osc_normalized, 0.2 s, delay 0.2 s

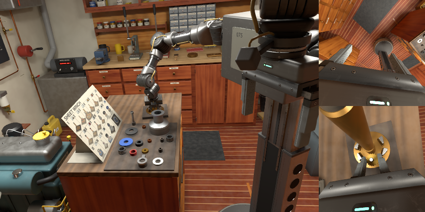R 306 -647 58, -20 -51 -84, -93 36 0, 33. L 466 428 543, 0 0 -100, 0 -100 0, 110. Base. Camera 772 694 771, -31 -84 -44, -92 39 -9

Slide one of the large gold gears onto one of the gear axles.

[0.002, 0.000, 0.003, 0.000, 0.000, 0.000, 0.55, 0.000, 0.000, 0.000, 0.000, 0.000, 0.000, -1.00, 0.000, 0.000, 0.000]
